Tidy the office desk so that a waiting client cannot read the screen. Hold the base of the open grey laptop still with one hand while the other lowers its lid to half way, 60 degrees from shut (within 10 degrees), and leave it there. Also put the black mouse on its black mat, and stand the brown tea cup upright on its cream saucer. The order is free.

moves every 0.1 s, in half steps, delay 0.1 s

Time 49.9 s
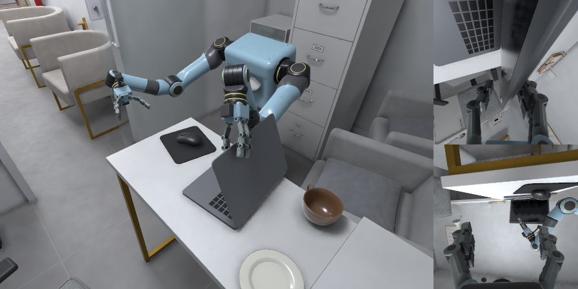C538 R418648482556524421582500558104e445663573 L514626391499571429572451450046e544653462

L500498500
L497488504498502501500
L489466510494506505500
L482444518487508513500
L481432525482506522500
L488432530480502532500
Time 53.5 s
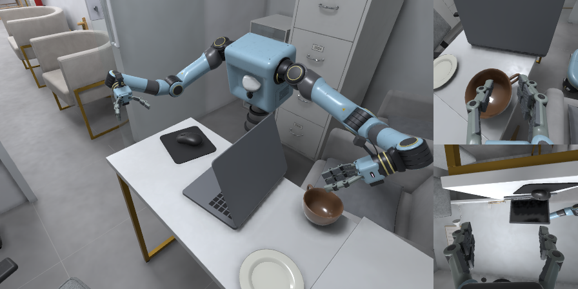C538 R419648482556524421582500558104e445663572 L586650386422562512532522592046e638640454

hold
L498520501501506497500
L497540499503512496500
L496548500502512499500
L496542502502508499500
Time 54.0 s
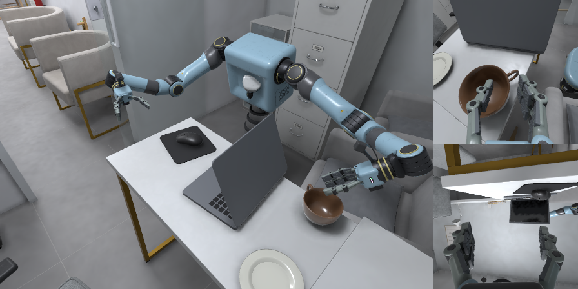C538 R419648482556524421582500558104e445663573 L586655386423562516536520591046e634643453

L501534502
L500528500
L501516502
L501504502
hold
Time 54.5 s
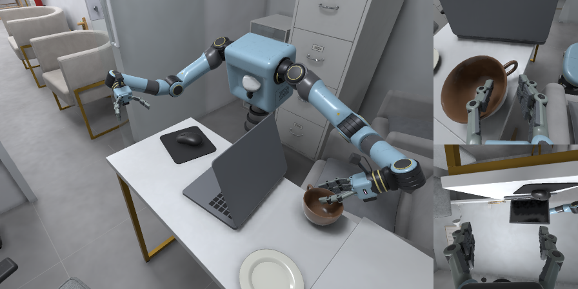C538 R418648482556524421582500558104e445663572 L586664386424562520539519590046e632646452

hold
L500500500500500500460
L500498500500500500460
L500498500500500500460
L501498502500500500465
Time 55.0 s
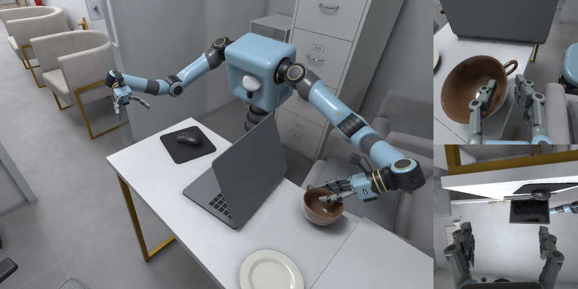C538 R418648482556524421582500558104e445663572 L586664386424562520539519590029e632646452

L501500502
hold
hold
hold
L499492498
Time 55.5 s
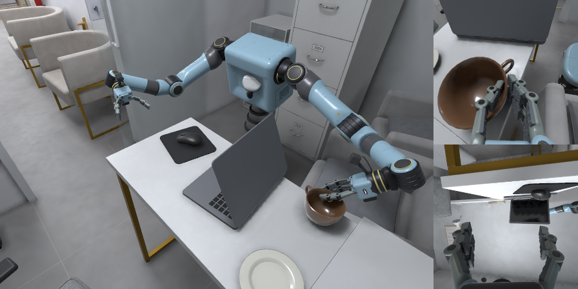C538 R419648482556524421582500558104e445663572 L586664386424562520539519590005e632646452

L496480497
L496470497
L497470499
L500476500498500501500
hold
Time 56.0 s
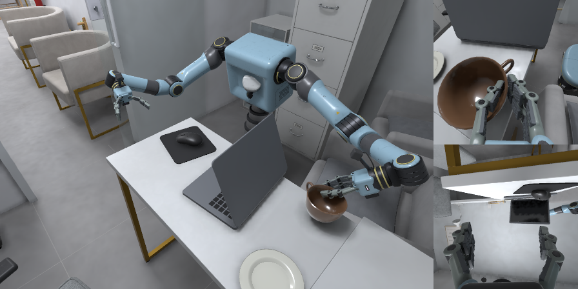C538 R418648482556524421582500558104e445663572 L585659385424562520539519590005e630645451

L500494500
hold
hold
L480490483498490501500
L459482462498478501500
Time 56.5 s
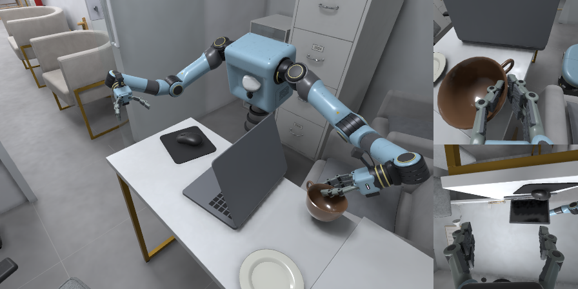C538 R419648482556524421582500558104e445663572 L585658385424562519538519590005e629644451

L442482451500472500500
L437488444500468500500
L435492441498464501500
L434496439496462502500
L431496438497464504500
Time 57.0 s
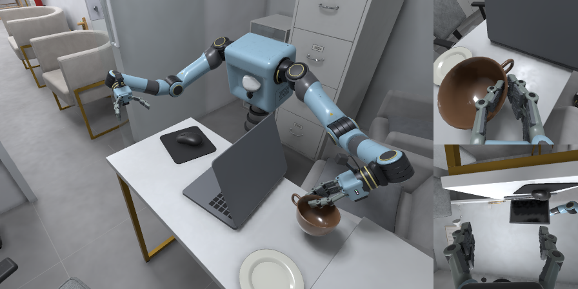C538 R418648482556524421582500558104e445663572 L569655371422562498512519597005e620646447

L431496438499464503500
L431498438498464501500
L434496439498462501500
L434496439498462501500
L434496439498464501500
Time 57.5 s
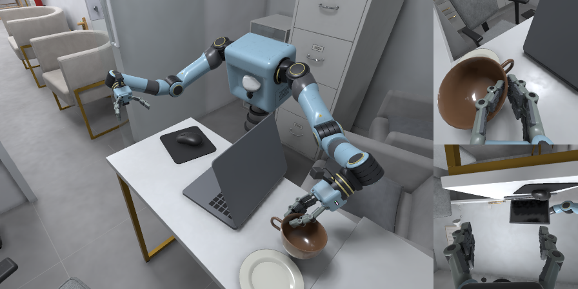C538 R418648482556524421582500558104e445663572 L551655355426562473480518596005e606648444

L434498439497464499500
L437500440497464499500
L446502449496468502500
L454506456496472502500
L464510464497478499500
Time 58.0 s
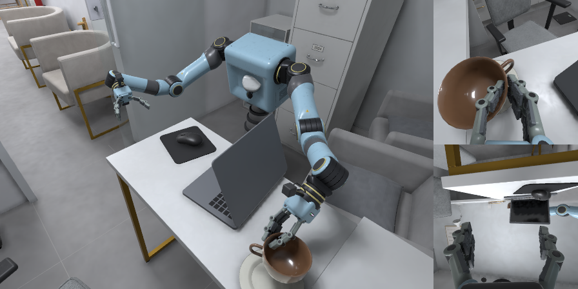C538 R418648482556524421582500558104e445663572 L535656340438562452453519586005e587642443

L471510472499484498500
L484504486497490499500
hold
hold
L500498500500500500500
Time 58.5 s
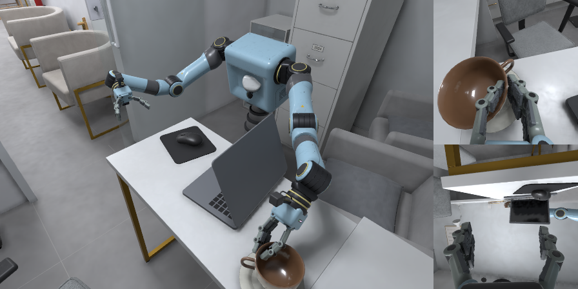C538 R418648482556524421582500558104e445663572 L529659335443562446444520581005e579636443

hold
hold
hold
L499502503
L497506504
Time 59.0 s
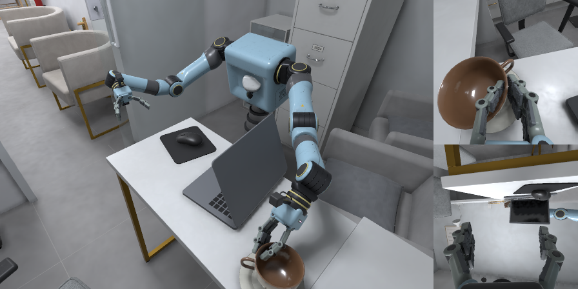C538 R418648482556524421582500558104e445663572 L529659335443562446444520581005e579636443

L496508502
L496506502
L496506504
L497508504
L498508501
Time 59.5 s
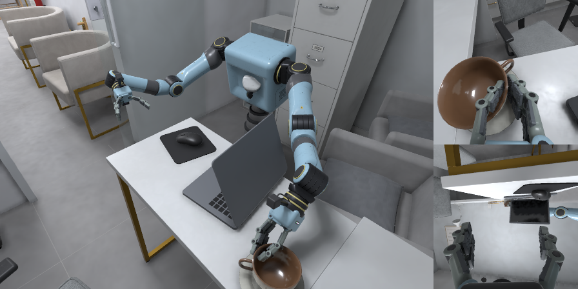C538 R418648482556524421582500558104e445663572 L528661336443562446444520581005e579638443

L500504500
L501502502
L501502502
L500502500
L500502500
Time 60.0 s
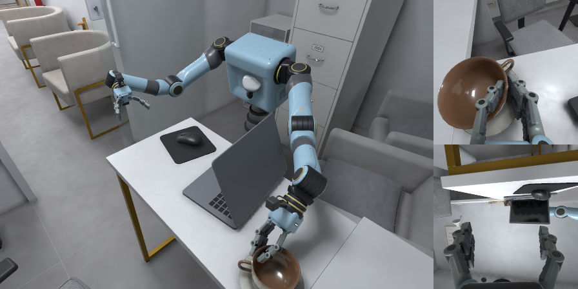C538 R418648482556524421582500558104e445663572 L528663336443562446444520581005e579639443

L501498502
hold
hold
hold
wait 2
L500498500500500500540
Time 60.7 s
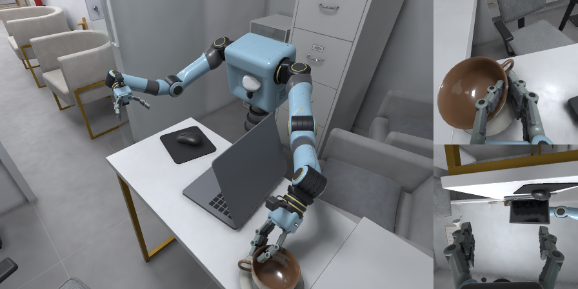C538 R418648482556524421582500558104e445663572 L528663336443562446444520581005e579640443

hold
hold
hold
hold
hold
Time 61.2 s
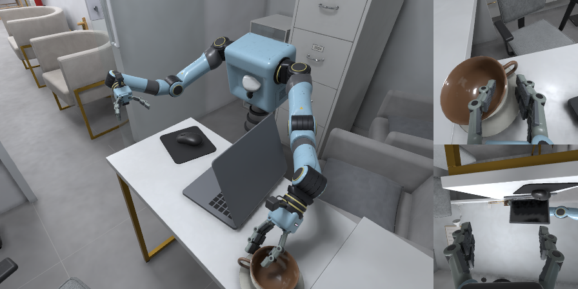C538 R418648482556524421582500558104e445663572 L528663336443562446444520581045e579639443

L501494502
L504472503
L510450506
L524436517
L540438527
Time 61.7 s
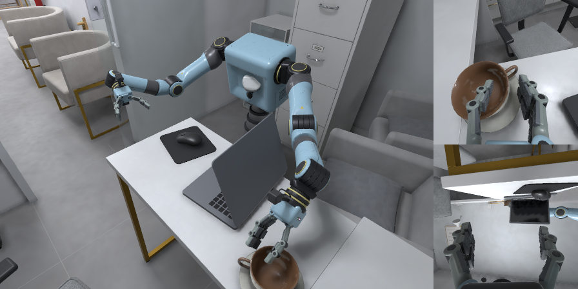C538 R418648482556524421582500558104e445663572 L529656337443562446444520581046e579638443

L556442537
L562446543
L554458538
L541468529
L521482516
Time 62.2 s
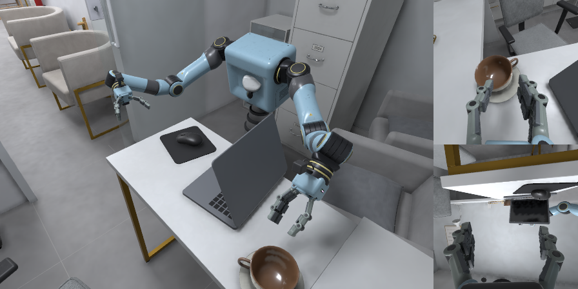C538 R419648482556524421582500558104e445663572 L543642346444562445444520580046e593647443

L508494507
hold
hold
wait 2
L502498499
hold
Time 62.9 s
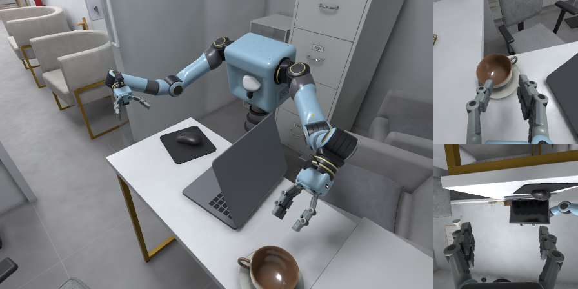C538 R418648482556524421582500558104e445663572 L545641347443562446444520581046e596647443

L503498501
hold
hold
hold
hold
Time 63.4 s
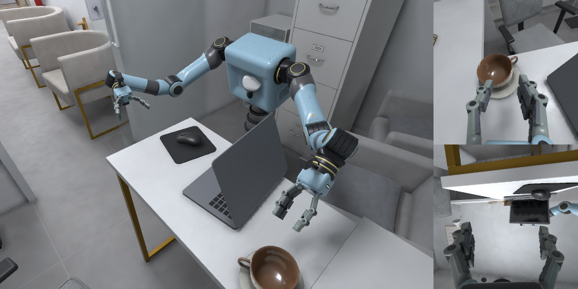C538 R418648482556524421582500558104e445663572 L545641347443562446444520581046e596647443

hold
hold
hold
hold
hold
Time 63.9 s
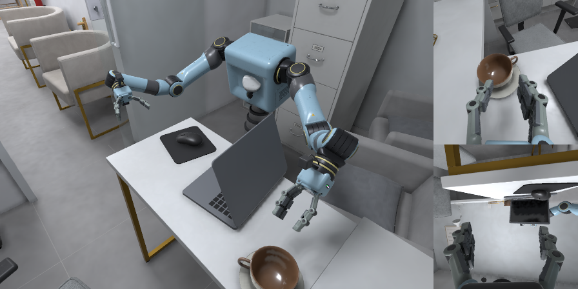C538 R418648482556524421582500558104e445663572 L545641347443562446444520581046e596647443

hold
hold
hold
hold
hold
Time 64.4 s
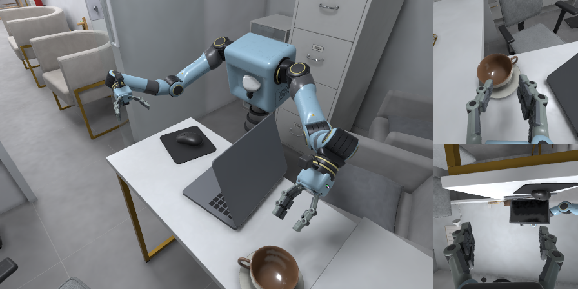C538 R418648482556524421582500558104e445663572 L545641347443562446444520581046e596647443

hold
hold
hold
hold
hold
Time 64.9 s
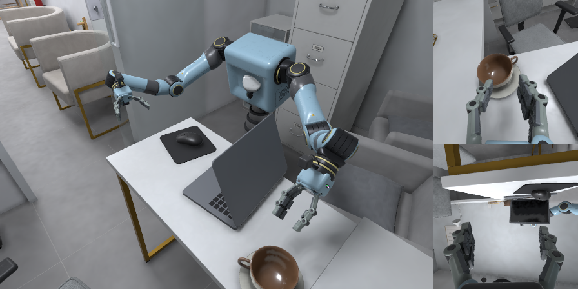C538 R418648482556524421582500558104e445663572 L545641347443562446444520581046e596647443

done
